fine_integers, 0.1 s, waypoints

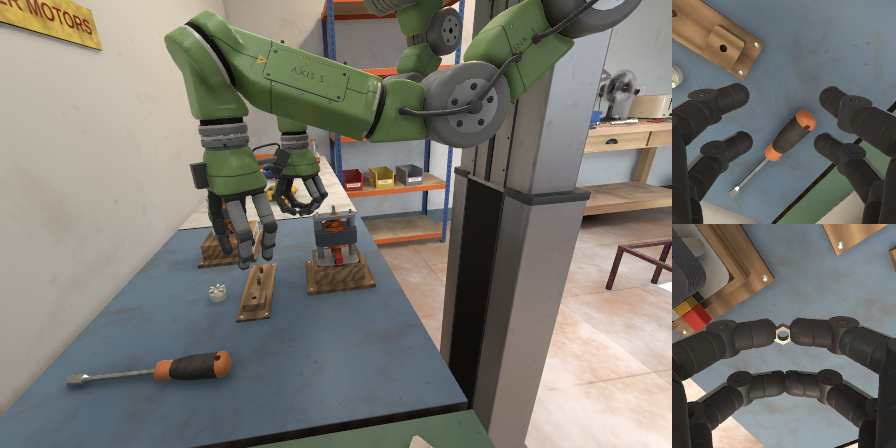R 330 -74 940, 1 1 -100, 87 -50 1, 5, tips 18 -11 130, 18 11 131, -18 6 129, -18 -6 129. L 411 174 980, 0 -1 -100, -54 84 0, 45, tips 18 30 146, 18 -31 147, -18 -30 146, -18 30 147. Base. Camera 311 593 1174, -8 -93 -37, -99 11 -6
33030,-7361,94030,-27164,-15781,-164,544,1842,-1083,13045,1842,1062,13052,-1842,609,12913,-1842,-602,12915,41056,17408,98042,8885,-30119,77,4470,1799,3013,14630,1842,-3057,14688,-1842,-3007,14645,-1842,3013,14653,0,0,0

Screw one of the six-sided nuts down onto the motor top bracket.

28478,-6268,96299,-27186,-15641,-38,0,1842,-696,12772,1842,371,12728,-1842,217,12691,-1842,-233,12699,41118,17418,98052,9001,-30070,-8,4452,1798,2933,14666,1842,-2993,14682,-1842,-2936,14682,-1842,3024,14646,19,5,0
